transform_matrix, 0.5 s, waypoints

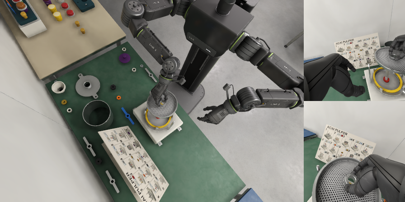R 526 59 1044, 8 41 -91, 98 -20 -1, 16, tips 14 18 104, 15 54 106, 5 38 53, -9 35 47, -18 35 43. L 460 240 1102, 3 -45 -89, -100 -6 0, 26, tips 13 -13 105, 13 -66 105, 5 -37 62, -8 -34 55, -18 -33 50. Base. Camera 822 175 1844, -31 -19 -93, -66 75 7
right matrix: 0.189 0.979 0.078 0.526 0.891 -0.204 0.406 0.059 0.413 -0.008 -0.911 1.044; gripper: 0.016; thumb: 0.014 0.018 0.104; index: 0.015 0.054 0.106; middle: 0.005 0.038 0.053; ring: -0.009 0.035 0.047; little: -0.018 0.035 0.043
left matrix: 0.052 -0.998 0.027 0.460 -0.890 -0.058 -0.453 0.240 0.453 0.000 -0.891 1.102; gripper: 0.026; thumb: 0.013 -0.013 0.105; index: 0.013 -0.066 0.105; middle: 0.005 -0.037 0.062; ring: -0.008 -0.034 0.055; little: -0.018 -0.033 0.050
base: 0.000 0.000 0.000

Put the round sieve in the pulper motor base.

right matrix: 0.198 0.979 0.056 0.532 0.910 -0.205 0.360 0.066 0.364 -0.021 -0.931 0.931; gripper: 0.000; thumb: 0.019 0.045 0.095; index: 0.017 0.030 0.094; middle: 0.005 0.037 0.053
left matrix: 0.051 -0.998 0.027 0.459 -0.890 -0.058 -0.452 0.240 0.453 -0.001 -0.891 1.103; thumb: 0.012 -0.013 0.105; middle: 0.006 -0.037 0.062; ring: -0.009 -0.034 0.055
